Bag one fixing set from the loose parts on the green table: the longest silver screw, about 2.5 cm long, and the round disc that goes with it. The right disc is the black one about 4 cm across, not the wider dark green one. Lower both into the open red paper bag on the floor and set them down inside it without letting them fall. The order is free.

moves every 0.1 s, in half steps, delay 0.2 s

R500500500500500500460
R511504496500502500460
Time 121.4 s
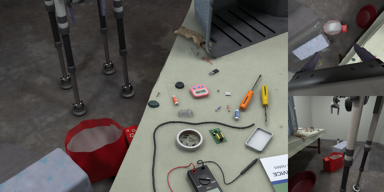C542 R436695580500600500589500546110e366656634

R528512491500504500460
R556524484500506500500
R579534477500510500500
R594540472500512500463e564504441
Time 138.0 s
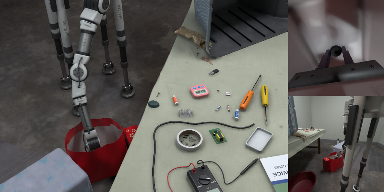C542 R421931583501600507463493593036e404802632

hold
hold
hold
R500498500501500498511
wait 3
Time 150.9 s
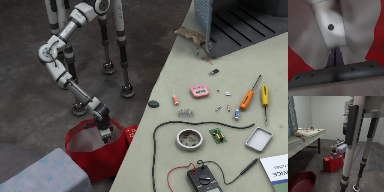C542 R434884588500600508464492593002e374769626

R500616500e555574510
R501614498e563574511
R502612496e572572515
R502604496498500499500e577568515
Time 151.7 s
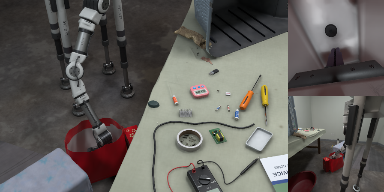C542 R434928588500600508463492593002e400797629

hold
hold
R500500500
hold
R500500500500500500511
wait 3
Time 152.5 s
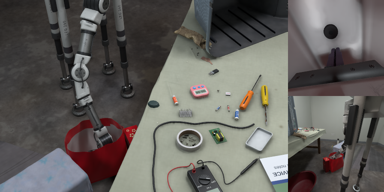C542 R434932588500600508463493593002e406801631

hold
hold
R500488500
R500464500
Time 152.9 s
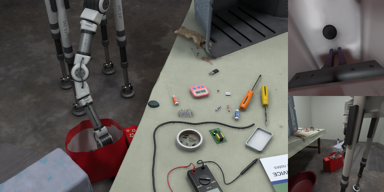C542 R434931588500600508463493593013e406801631

R501432498500500500540
R498408499500500500540
R497392501500500500540e419426481
R498386504502500501540e427422482
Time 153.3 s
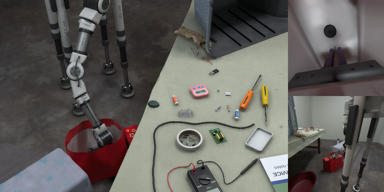C542 R435925588500600508463493593013e398796629

R500386504502500501537e436424486
R501386503e442428491
R500384500e448428494
R500384500e454428494
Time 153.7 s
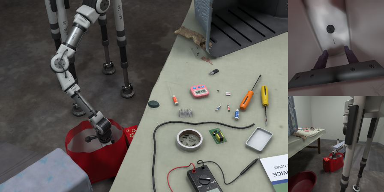C542 R434902588500600507463493593053e383781626

R502384501e460428497
R502386501e463428499
R503384499e470430499
R500386500e471428502
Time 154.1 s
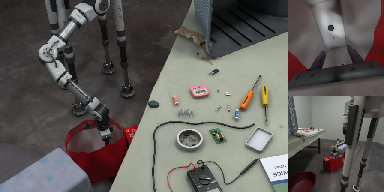C542 R434879588500600507464493593070e373767625

R502390501
R502398501
R502416501
R500438500
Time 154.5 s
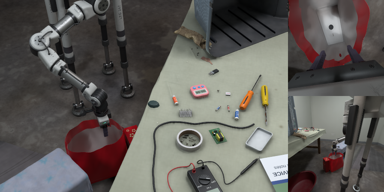C542 R434856588500600507464494593070e367752626

R500464500
hold
hold
hold
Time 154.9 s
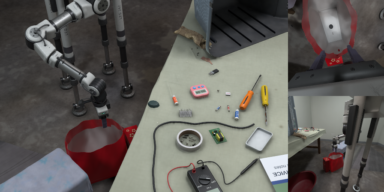C542 R434842588500600507464493593070e364745627

hold
hold
hold
hold
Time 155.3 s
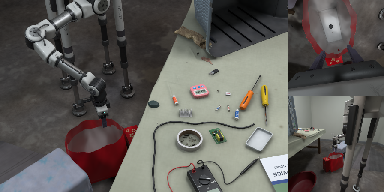C542 R434842588500600507464493593070e364745627

hold
hold
hold
hold
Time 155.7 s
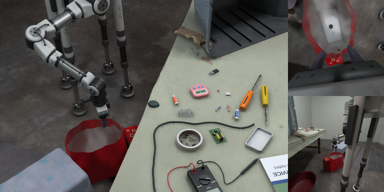C542 R434842588500600508464493593070e364745627

done
